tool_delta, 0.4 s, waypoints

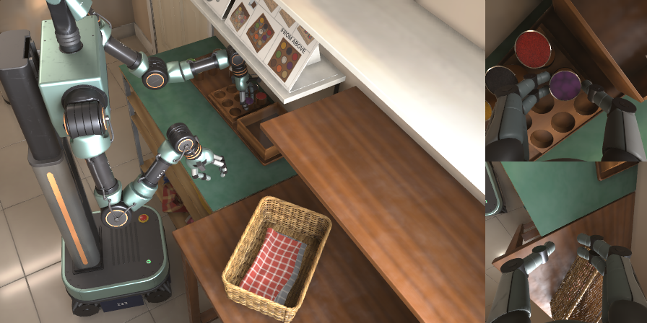R -58 1311 1073, 40 90 16, 88 -43 20, 33, tips 0 -26 145, 12 25 147, -12 25 146. L 60 1427 1555, 22 97 -5, -21 0 -98, 47, tips 0 32 145, 12 -32 147, -12 -32 146. Base. Camera 1484, 2 76 65, 100 -3 0

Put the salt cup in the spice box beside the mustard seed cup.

R500500500500500500501t500500500i500500500m500500500 L501500495500500500503t500502500i500499500m500499500 B500500500
